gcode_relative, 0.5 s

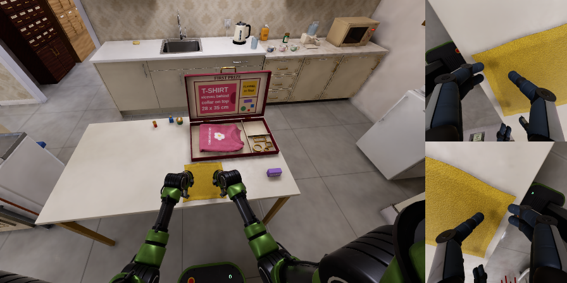R 517 -90 60, 0 0 -100, -90 -44 0, 42, tips 0 -30 146, 12 28 147, -12 29 147. L 528 86 62, 0 0 -100, 90 -43 0, 42, tips 0 30 146, 12 -29 147, -12 -29 147. Base. Head -6 49. Camera 111 -8 937, 65 -7 -75, -10 -100 0

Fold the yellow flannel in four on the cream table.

T1 G91 G1 X1.0 Y0.1 Z-12.7 A0.0 B0.0 C0.0 S41.9
T2 G91 G1 X-1.2 Y-0.6 Z-13.5 A0.0 B0.0 C0.0 S42.3
